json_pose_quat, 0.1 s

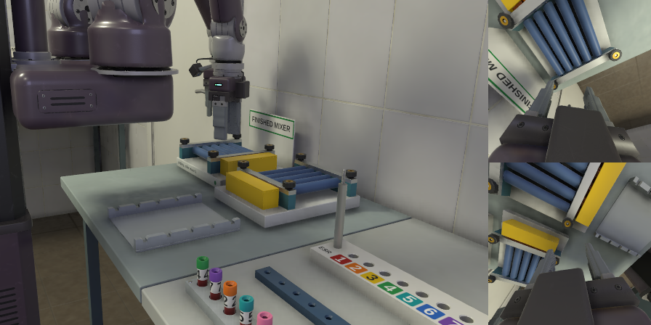R 327 -4 148, 0 0 -100, -80 -60 -1, 60. L 447 244 151, 1 0 -100, -78 62 -1, 60. Base. Camera -159 -872 339, 51 82 -25, 86 -52 3
{"right": {"position": [0.327, -0.004, 0.148], "rotation": [0.002, -0.895, 0.446, -0.001], "gripper": 0.060}, "left": {"position": [0.447, 0.244, 0.151], "rotation": [0.006, -0.435, 0.901, -0.005], "gripper": 0.060}, "base": [0.000, 0.000, 0.000]}

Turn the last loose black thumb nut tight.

{"right": {"position": [0.320, -0.069, 0.159], "rotation": [-0.002, -0.895, 0.446, -0.002]}, "left": {"position": [0.401, 0.243, 0.167], "rotation": [0.002, -0.592, 0.806, 0.000]}}
